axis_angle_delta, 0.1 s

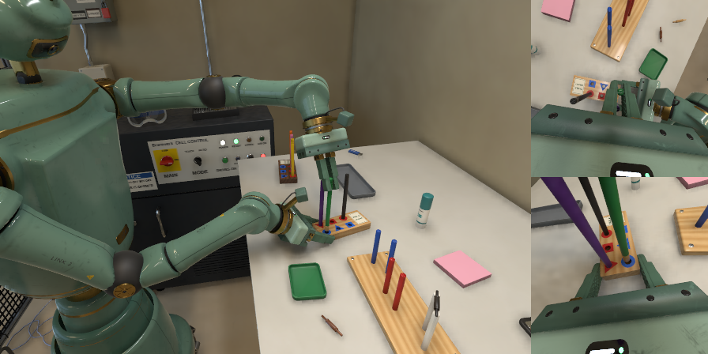R 663 12 15, 78 33 -54, 39 -92 0, 60. L 676 1 156, 18 -46 -87, -92 -39 2, 9. Camera 560 -578 513, -5 87 -49, 100 2 -5

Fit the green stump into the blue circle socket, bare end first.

right position: 0.0 -0.1 -0.2; rotation: -0.91 -0.08 -0.40 0.2; gripper: 4.9
left position: 0.1 -0.1 0.0; gripper: 0.0
